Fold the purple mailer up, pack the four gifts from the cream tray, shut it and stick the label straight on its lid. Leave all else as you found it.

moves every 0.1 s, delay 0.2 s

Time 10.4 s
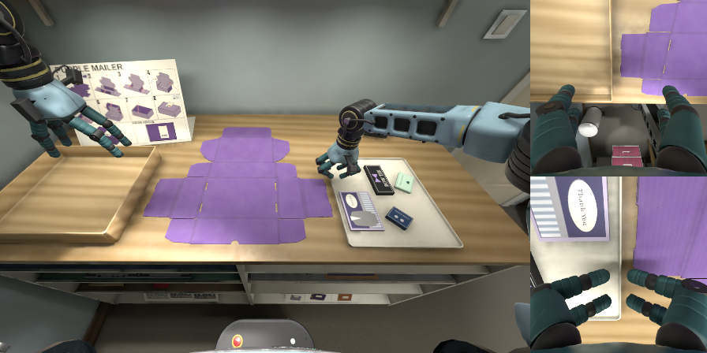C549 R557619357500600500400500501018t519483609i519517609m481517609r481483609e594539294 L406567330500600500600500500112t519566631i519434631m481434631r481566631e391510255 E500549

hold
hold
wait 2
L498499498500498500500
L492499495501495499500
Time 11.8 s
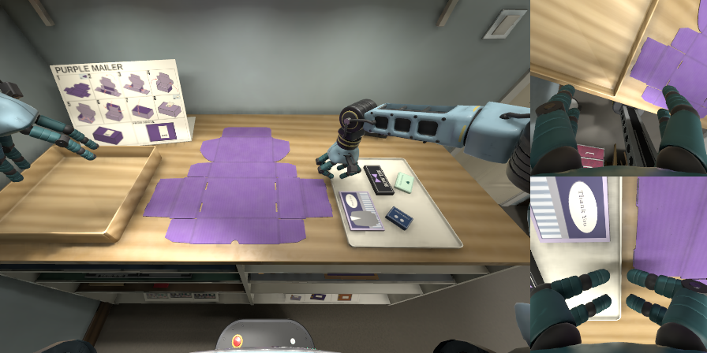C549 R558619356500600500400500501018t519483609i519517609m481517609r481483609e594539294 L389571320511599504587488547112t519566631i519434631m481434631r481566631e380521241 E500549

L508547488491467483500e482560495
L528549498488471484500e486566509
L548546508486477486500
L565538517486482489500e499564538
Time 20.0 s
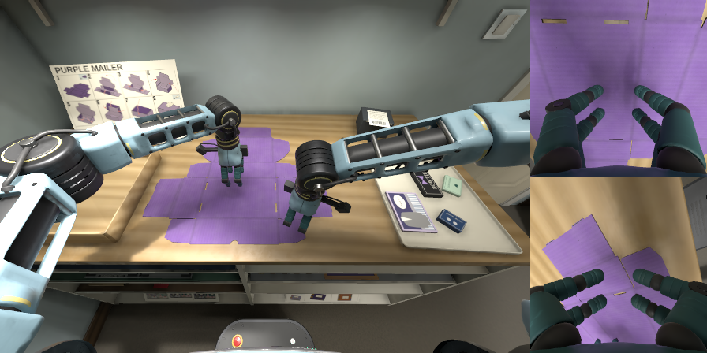C549 R518613316507596527464528411030t519477609i519523609m481523609r481477609e584530295 L476616352501600500499500600040t519528631i519472631m481472631r481528631e419554300 E500549

R429514466521474494500
R442511472517479496500e423506500
R463508481511486498500
R482504489
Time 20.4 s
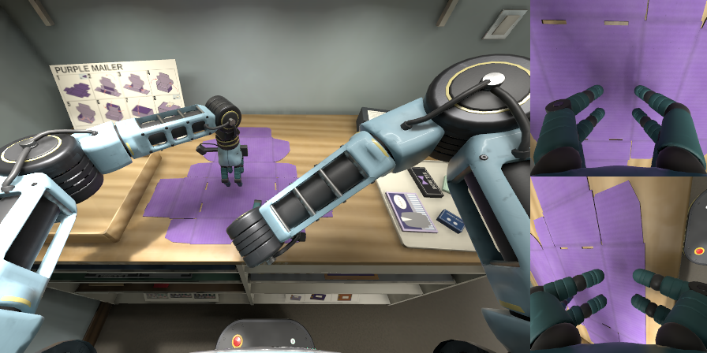C549 R497618306504587550492550414030t519477609i519523609m481523609r481477609e559530300 L476616352501600500499500600040t519528631i519472631m481472631r481528631e419554300 E500549

hold
hold
hold
hold
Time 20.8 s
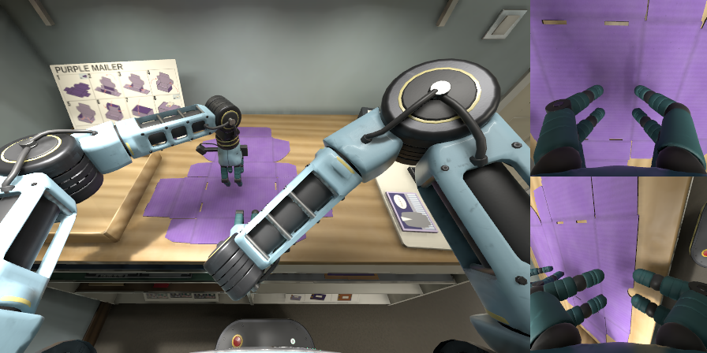C549 R490619303500583556500556417030t519477609i519523609m481523609r481477609e547531299 L476615352501600500499500600040t519528631i519472631m481472631r481528631e419554300 E500549

hold
hold
R502500500
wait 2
R501500499
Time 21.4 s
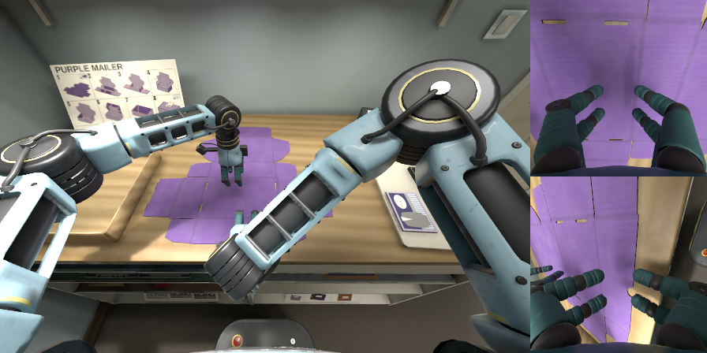C549 R490619303500583556500556417030t519477609i519523609m481523609r481477609e547531300 L476615352501600500499500600040t519528631i519472631m481472631r481528631e419554300 E500549

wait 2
R501503499499500500500 L501510499
R501506499498500500500 L502519498
R501508500496500500500 L502523498
R502509500496500500500 L501520499
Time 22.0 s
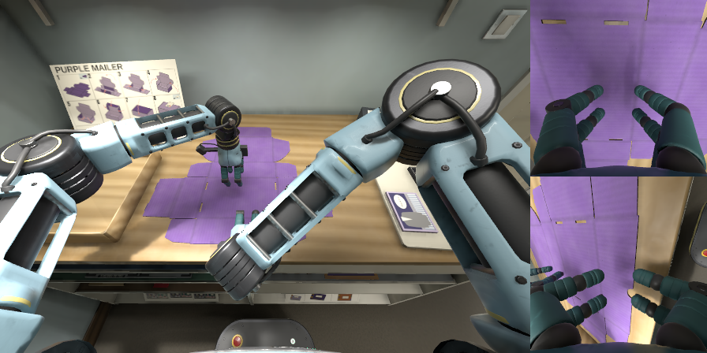C549 R490620303500583556500556417030t519477609i519523609m481523609r481477609e547531300 L476617352501600500499500600040t519528631i519472631m481472631r481528631e420555301 E500549

R502509500496500500500 L501517499
R502508499497500500500 L501515499
R501505499 L501511498
hold
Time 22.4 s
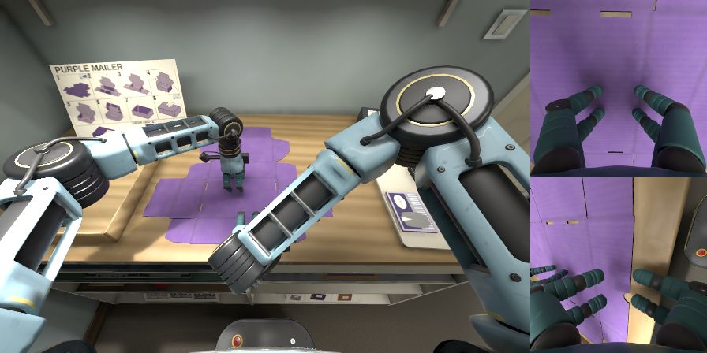C549 R490623303500585552500552415030t519477609i519523609m481523609r481477609e548533300 L477623352501600500499500600040t519528631i519472631m481472631r481528631e420557301 E500549

R500501502499500500500
hold
Lt500499500i500499501m500499501
hold
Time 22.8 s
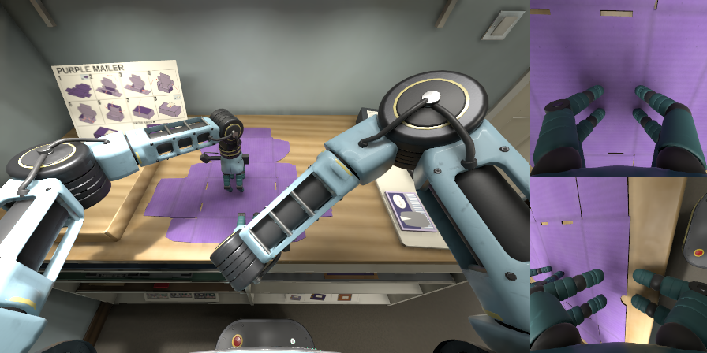C548 R490624304500586551500551414030t519477609i519523609m481523609r481477609e548534302 L477623353500600501499499600040t519529631i519473630m481473631r481529631e420558302 E500549

R501500500 Lt500499501m500499501
R501501500 L501511499i500501501m500501501r500498500
R501506502 L501512499t500496499i500506499m500506499r500493499
R500510504 L501513499t500493499i500510498m500511498r500489498
R500509507 Lt500494499i500509499m500509499r500492499
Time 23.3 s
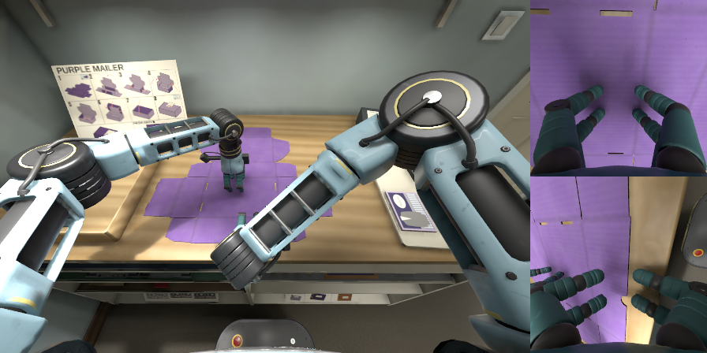C548 R491624304500586551500551414030t519477609i519523609m481523609r481477609e548534302 L477623353500600500499500600040t519529631i519472631m481473631r481528631e421558302 E500549

R500505509 Li500507499m500508499
R501502510 L500513499t500496500i500502500m500504500r500501500
R501501511 Li500499501m500502501r500503501
R501501511 Lt500497501i500497501m500501501r500504501
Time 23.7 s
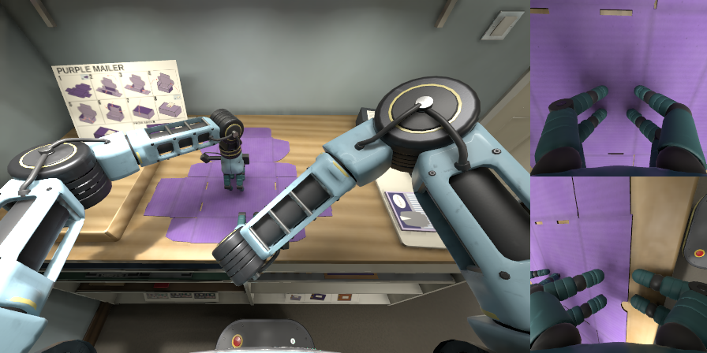C548 R490627307500586550501550414030t519477609i519523609m481523608r481477609e548536303 L477624353501600501500499600033t519528630i519479629m481475630r481519630e421558302 E500549

R500500511501500501500m500501501 Lt500498501m500500501r500504501
R500496508508500501500 Li500496501m500499501r500505501
R500492507516500500500i500500501 Lt500499500
R500489505523500500500i500498501 Li500495501m500498501
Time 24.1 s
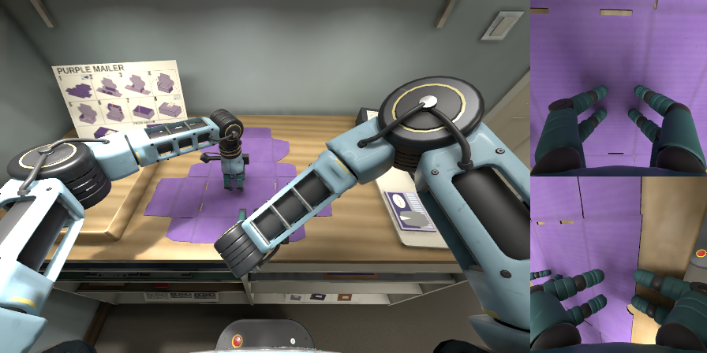C548 R490626309500586551500551414031t519477609i519524609m481524609r481477609e549536303 L477624353501600501500499600033t519528630i519479629m481475630r481522630e420558302 E500549

R499486505526500500500m500497500e475505496
R499482507524500500500i500496499e484511499 Lr500503501
R499479510520501501500m500496499e493512501
R499476514511501501500i500495498m500495498e506503502
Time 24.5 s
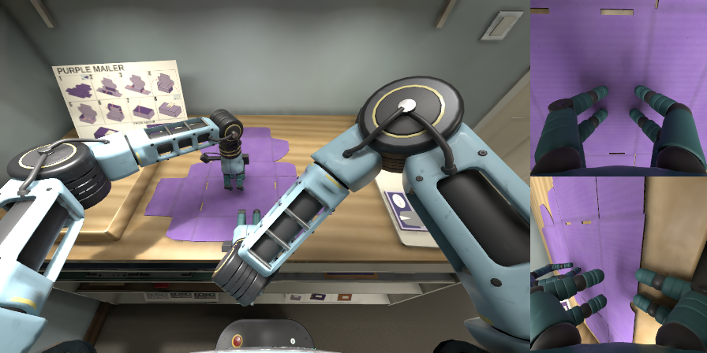C548 R491622310500571570501570429033t519477609i519526611m481526610r481477609e543535302 L477624354501600502499498600033t519528630i519479629m481477629r481524630e420558302 E500549

R499477518503501501500i500494498m500494498e515494502 Li500494502
R499484518499501500500
Ri500499500m500499500
Ri500501500 Lr500503501
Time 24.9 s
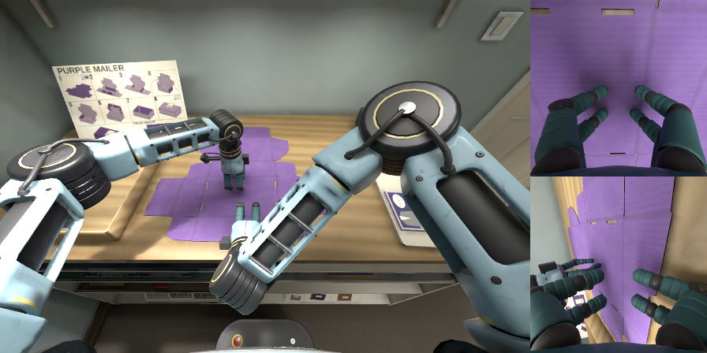C548 R490614313500563578500578437029t519477609i519522609m481522609r481477609e544537302 L477624353501600502499498600033t519528630i519479629m481477629r481524630e420558302 E500549

Ri500502500m500502500
hold
Rm500501500
R501500500
R501500499498500500500
